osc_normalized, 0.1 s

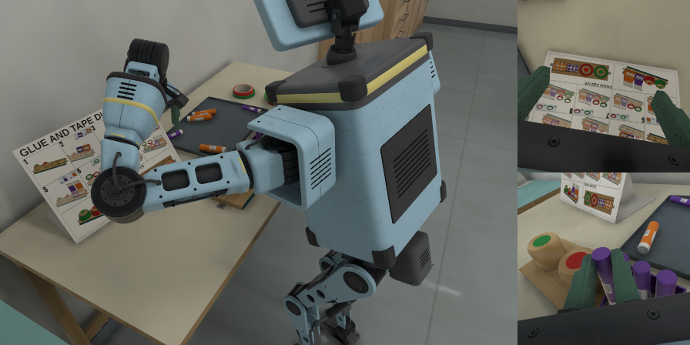R 370 -57 133, 49 84 -25, 86 -51 0, 18. L 394 341 306, 20 1 -98, 0 100 1, 110. Base. Camera -361 750 833, 54 -55 -64, -73 -68 -3

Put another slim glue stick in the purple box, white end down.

[0.001, 0.004, -0.013, 0.000, 0.000, 0.000, 0.73, 0.000, 0.000, 0.000, 0.000, 0.000, 0.000, -1.00, 0.000, 0.000, 0.000]
